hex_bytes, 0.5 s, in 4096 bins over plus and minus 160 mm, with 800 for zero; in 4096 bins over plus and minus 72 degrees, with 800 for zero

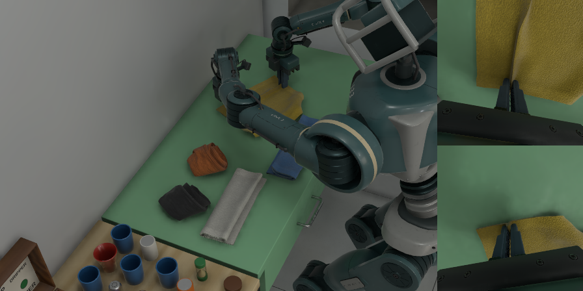R 94 1377 1738, 0 100 1, 59 0 -81, 5. L -74 1377 1605, 1 100 -1, 59 -1 -81, 4. Base. Camera 2174, -6 68 73, 100 8 0

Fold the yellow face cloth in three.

7FA8115EB8017FD7D1FFF7F28575C68037FF7C3FFF800800800
